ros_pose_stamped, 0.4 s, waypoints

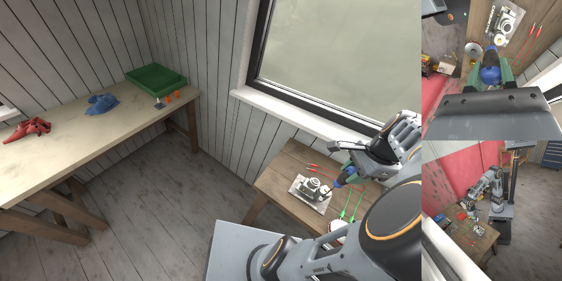R 337 -191 1046, 0 -1 -100, 100 3 0, 31. Base. Head 12 49. Camera 16 183 1476, 64 14 -75, 21 -98 0
pose: {position: {x: 0.3374, y: -0.1909, z: 1.0463}, orientation: {x: 0.695, y: 0.719, z: -0.006, w: 0.004}}
gripper: {position: 0.0310}
base: {forward: 0.0000, left: 0.0000, turn_left: 0.000}
head: {pan: 0.208, tilt: 0.855}

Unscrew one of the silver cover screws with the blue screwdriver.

pose: {position: {x: 0.3367, y: -0.1934, z: 1.0459}, orientation: {x: 0.950, y: 0.314, z: -0.005, w: 0.001}}
gripper: {position: 0.0216}
base: {forward: 0.0001, left: 0.0000, turn_left: 0.000}
